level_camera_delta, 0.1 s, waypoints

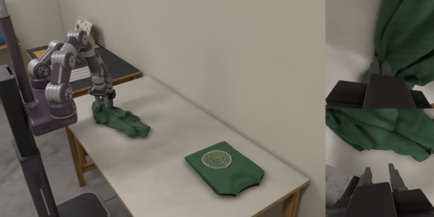R -431 963 1753, 1 100 0, 95 0 -31, 44. L -438 1113 1992, -1 100 -1, -51 -1 -86, 10. Base. Camera 1137, -3 50 87, 100 6 0

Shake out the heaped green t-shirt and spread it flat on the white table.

R500500500500500501500 L500500501500499500495 B500500500
